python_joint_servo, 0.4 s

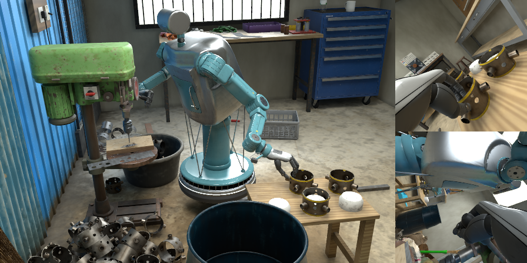R joints -31 43 24 118 -38 76 37, 312 -247 208, 47 72 -51, -29 67 68, 0, tips 13 49 121, 21 45 124, 3 50 126. L joints -22 12 48 104 -19 -87 103, 47 649 68, -27 28 -92, 66 -65 -39, 16, tips 16 -31 124, 21 -62 125, 4 -62 125. Torso joints 47. Base. Camera 1139 1700 897, -47 -79 -38, -85 52 -4
right.servo_j([-0.545, 0.753, 0.414, 2.053, -0.659, 1.323, 0.650])
right.gripper.move(0.000)
right.move_thumb(0.013, 0.049, 0.121)
right.move_index(0.021, 0.045, 0.124)
right.move_middle(0.003, 0.050, 0.126)
left.servo_j([-0.390, 0.210, 0.831, 1.821, -0.337, -1.515, 1.794])
left.gripper.move(0.016)
left.move_thumb(0.016, -0.031, 0.124)
left.move_index(0.021, -0.062, 0.125)
left.move_middle(0.004, -0.062, 0.125)
torso.move(0.047)
base.move(0.000, 0.000, 0.000)

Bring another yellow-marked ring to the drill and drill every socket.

right.servo_j([-0.550, 0.757, 0.424, 2.045, -0.647, 1.342, 0.651])
right.move_thumb(0.017, 0.060, 0.117)
right.move_index(0.019, 0.033, 0.119)
right.move_middle(0.005, 0.041, 0.121)
left.servo_j([-0.372, 0.207, 0.818, 1.781, -0.354, -1.487, 1.811])
left.gripper.move(0.003)
left.move_thumb(0.015, -0.039, 0.124)
left.move_index(0.021, -0.056, 0.125)
left.move_middle(0.004, -0.056, 0.125)
